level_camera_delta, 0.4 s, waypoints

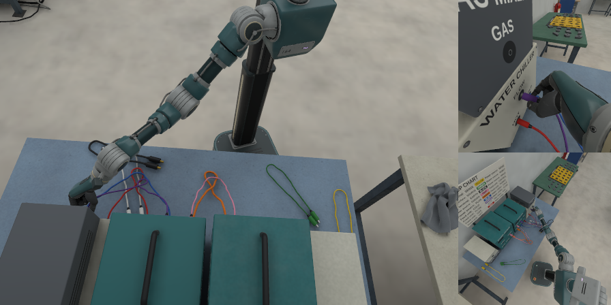R -386 968 294, 1 82 -58, -100 0 -1, 3, tips 17 35 124, 15 61 125, 7 46 63, -10 43 56, -22 42 51. Base. Camera 1108, 7 87 49, 100 -8 0

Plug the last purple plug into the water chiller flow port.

R502499490499500500497t505529487i506471486m500500500r500500500l500500500 B500500499
